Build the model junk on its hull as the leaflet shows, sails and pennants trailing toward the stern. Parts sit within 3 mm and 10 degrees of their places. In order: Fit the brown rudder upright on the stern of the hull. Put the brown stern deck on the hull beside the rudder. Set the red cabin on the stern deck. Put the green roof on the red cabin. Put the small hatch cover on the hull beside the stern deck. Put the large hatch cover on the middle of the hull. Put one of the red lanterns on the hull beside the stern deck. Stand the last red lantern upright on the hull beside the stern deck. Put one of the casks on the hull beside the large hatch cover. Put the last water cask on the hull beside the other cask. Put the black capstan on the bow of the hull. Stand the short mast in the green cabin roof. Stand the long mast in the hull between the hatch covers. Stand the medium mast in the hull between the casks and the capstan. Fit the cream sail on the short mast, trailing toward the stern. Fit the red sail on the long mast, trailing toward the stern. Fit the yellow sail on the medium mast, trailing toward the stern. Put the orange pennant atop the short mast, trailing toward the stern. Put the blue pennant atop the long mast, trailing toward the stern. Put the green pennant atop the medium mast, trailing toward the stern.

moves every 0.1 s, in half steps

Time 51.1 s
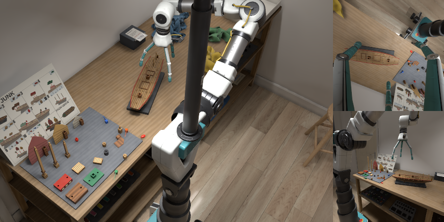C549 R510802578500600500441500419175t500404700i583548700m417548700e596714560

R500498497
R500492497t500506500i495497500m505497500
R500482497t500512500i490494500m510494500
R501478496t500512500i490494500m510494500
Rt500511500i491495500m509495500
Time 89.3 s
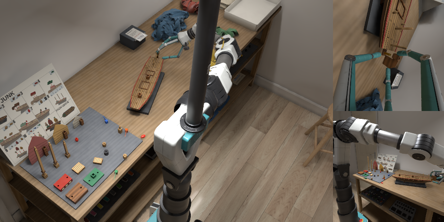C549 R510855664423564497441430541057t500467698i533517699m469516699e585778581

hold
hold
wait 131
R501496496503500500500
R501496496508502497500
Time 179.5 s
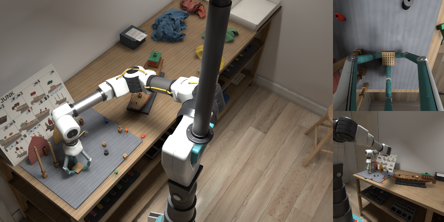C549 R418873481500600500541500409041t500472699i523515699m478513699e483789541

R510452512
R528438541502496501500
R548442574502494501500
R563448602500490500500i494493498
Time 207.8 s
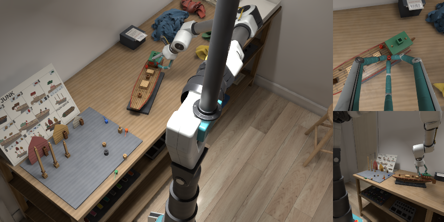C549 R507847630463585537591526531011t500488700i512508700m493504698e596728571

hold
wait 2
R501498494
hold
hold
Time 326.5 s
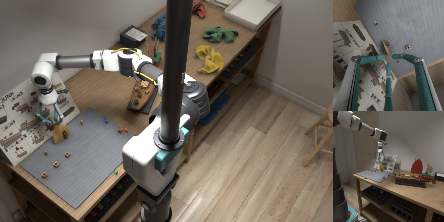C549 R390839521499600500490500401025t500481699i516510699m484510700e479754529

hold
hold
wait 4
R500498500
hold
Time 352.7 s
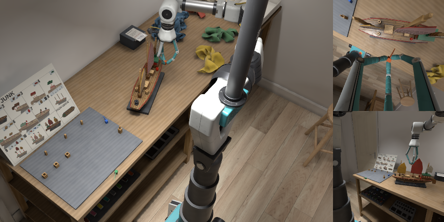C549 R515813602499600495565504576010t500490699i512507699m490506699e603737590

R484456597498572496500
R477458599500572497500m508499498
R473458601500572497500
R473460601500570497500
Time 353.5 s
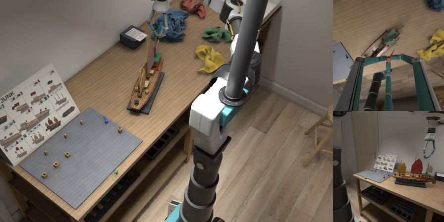C549 R506800637498600493600502501011t500490699i512507699m490506699e582734592

R480502568501554498500
R484530558501538498500
R490552539
R494556519503510500500
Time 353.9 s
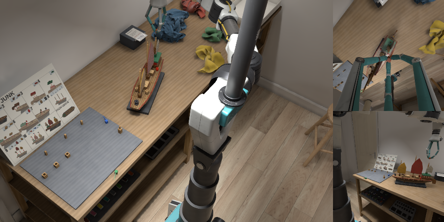C549 R503804648498600493597500475011t500490699i512507699m490506699e571734592

R499540504
hold
R501504496
hold
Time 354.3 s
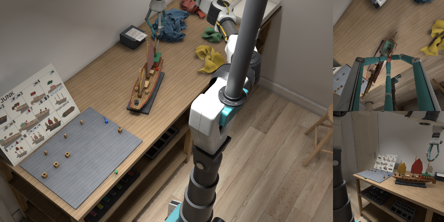C549 R503809649498600494596501473011t500490699i512507699m490506699e570736591

hold
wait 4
R502496494
hold
hold
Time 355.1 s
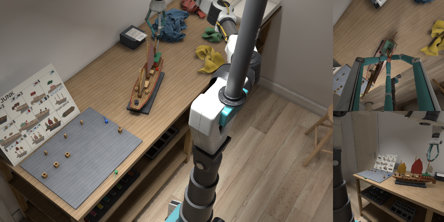C549 R503809649498600494596501473011t500490699i512507699m490506699e571736591

hold
hold
R500498494498502499500
R498500496497506497500
R497504495495508496500
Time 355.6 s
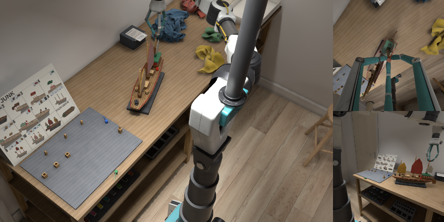C549 R503810649498600493596500472011t500490699i512507699m490506699e570736591

R498506496
R500510494498504499500
R501510496i491496497
R502512494
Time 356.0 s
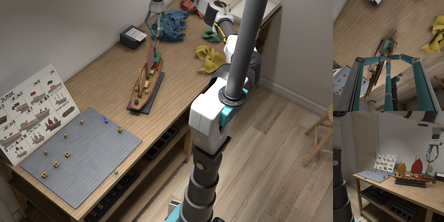C549 R503812649499600492595498469011t500490699i512507699m490506699e567737591

R500510494
R501512493
R500510494
R502510494
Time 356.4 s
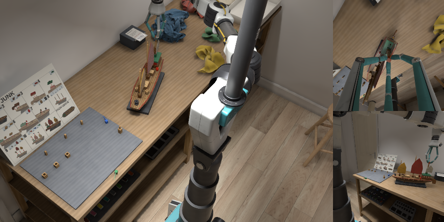C549 R503814649499600492595498469011t500490699i512507699m490506699e567738591

R501506496
hold
R501500496
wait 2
Ri491497497m507499498
Rt500501500i496499499m503500499
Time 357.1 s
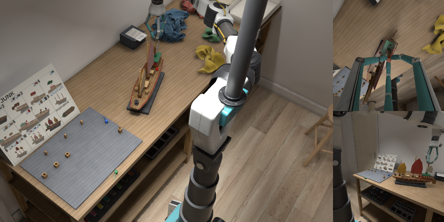C549 R503815649499600492595498469011t500490699i512507699m490506699e567739591

Rt500499500i501500500m500501500
Ri501501500m499501500
Rt500498500i502501500m499501500
Rt500497500i502501500m498501500
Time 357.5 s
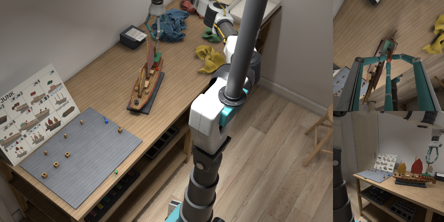C549 R503815649499600492595498469014t500488699i513508699m488506700e567739590

Rt500497500i502501500m498501500
Rt500497500m497502500
Rt500497500i499500500m498501500
Ri499500500
hold
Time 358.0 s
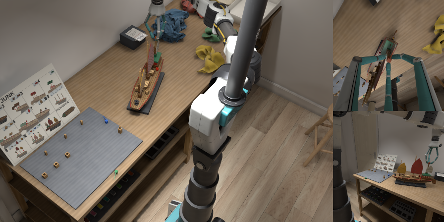C549 R503815649499600492595498469021t500483699i514509699m485508700e567739591

hold
R501470496
R498442493
R487418481500498500500
R472416468502492501500
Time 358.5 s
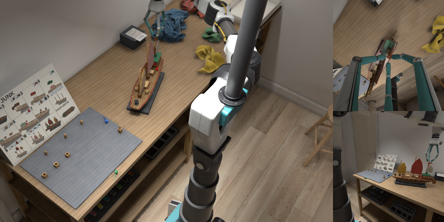C549 R502808648499600492595498469021t500483699i514509699m485508700e568736591

R456444453502472501500
R441478443502450504500t500499500i501500500m499501500
R426510430502434504500
R414528419502428504500
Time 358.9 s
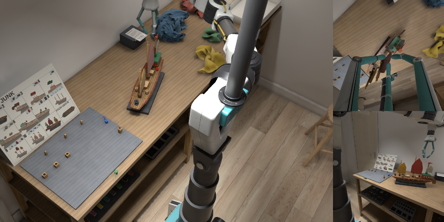C549 R493803640499600493600500492022t500482699i515509699m485509700e565734591

R408538411502428504500
R405540409502428504500
R407544406503428505500
R411544404503428505500
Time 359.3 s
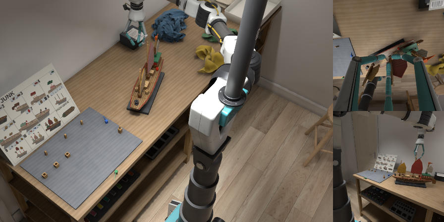C549 R479809628500600494596502529023t500482699i515509699m484509700e557738588

R417548401503428505500
R422550397503428505500
R429552396502426504500
R435552395502426504500
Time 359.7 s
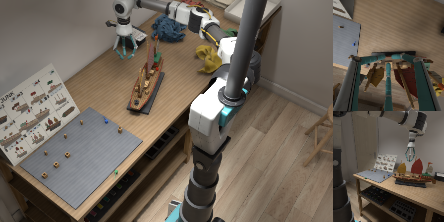C549 R463819609500600496571503570023t500482699i515509699m484509700e549742585

R443554395503428503500
R449556391503428503500
R456558390502428501500
R461562386502428501500
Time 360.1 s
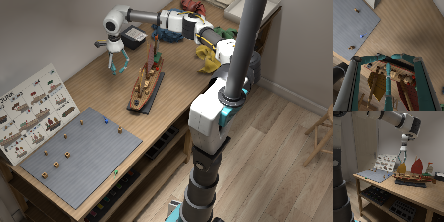C549 R454829592500600497535503594023t500482699i515509699m484509700e542747581

R465564385502428501500
R470566383503428503500
R471568381503426503500
R472566383503426503500
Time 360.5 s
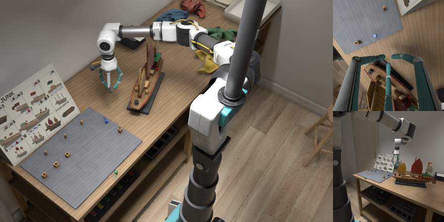C549 R448840573500600499493501600023t500482699i515509699m484509700e536753576

R474564390502426501500
R477560402502430501500
R482570420502448501500
R484580436502466501500
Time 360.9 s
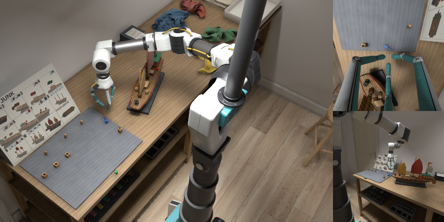C549 R444852556500600500454500589023t500482699i515509699m484509700e530759570

R492582458
R496572478
R499546492499498502500
hold
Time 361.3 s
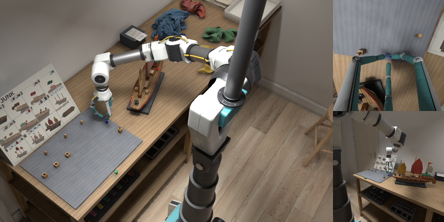C549 R442863551500600500448500585023t500482699i515509699m484509700e527765565

hold
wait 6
R501498498
hold
hold
